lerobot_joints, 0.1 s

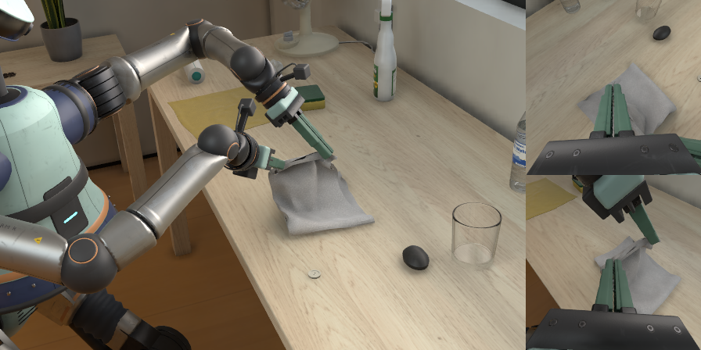R joints 75 -10 -69 74 -102 53 -11, 419 285 105, 5 82 -58, 100 -6 0, 2. L joints 113 78 -103 121 -113 69 54, 495 351 112, 65 7 -75, 11 -99 0, 2. Torso joints 149. Camera 945 -752 745, -41 76 -50, 90 44 -7
{"right_j1.pos": 75.1, "right_j2.pos": -9.6, "right_j3.pos": -69.1, "right_j4.pos": 73.7, "right_j5.pos": -101.9, "right_j6.pos": 53.3, "right_j7.pos": -11.0, "right_grip.pos": 2, "left_j1.pos": 113.2, "left_j2.pos": 77.7, "left_j3.pos": -103.4, "left_j4.pos": 121.4, "left_j5.pos": -113.4, "left_j6.pos": 69.3, "left_j7.pos": 54.4, "left_grip.pos": 2, "t1.pos": 148.9}

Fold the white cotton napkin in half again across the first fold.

{"right_j1.pos": 75.2, "right_j2.pos": -9.7, "right_j3.pos": -69.0, "right_j4.pos": 73.5, "right_j5.pos": -101.7, "right_j6.pos": 53.4, "right_j7.pos": -11.2, "right_grip.pos": 0, "left_j1.pos": 113.3, "left_j2.pos": 77.5, "left_j3.pos": -103.2, "left_j4.pos": 121.1, "left_j5.pos": -113.3, "left_j6.pos": 69.4, "left_j7.pos": 54.3, "left_grip.pos": 0, "t1.pos": 149.0}
